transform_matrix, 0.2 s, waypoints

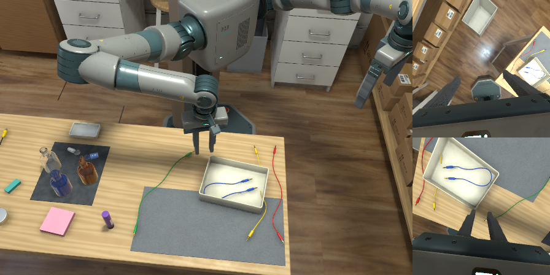R 424 -397 93, 0 0 -100, -48 -88 0, 36. L 698 -11 322, 0 0 -100, 0 -100 0, 128. Camera 938 -839 1041, -46 40 -80, 64 77 2
right matrix: 0.876 -0.482 0.004 0.424 -0.482 -0.876 0.002 -0.397 0.002 -0.004 -1.000 0.093; gripper: 0.036
left matrix: 1.000 0.000 -0.003 0.698 0.000 -1.000 0.002 -0.011 -0.003 -0.002 -1.000 0.322; gripper: 0.128

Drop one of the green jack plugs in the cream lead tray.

right matrix: 0.751 -0.660 0.003 0.400 -0.660 -0.751 0.002 -0.404 0.001 -0.004 -1.000 0.093
left matrix: 1.000 0.000 -0.001 0.698 0.000 -1.000 0.001 -0.010 -0.001 -0.001 -1.000 0.323
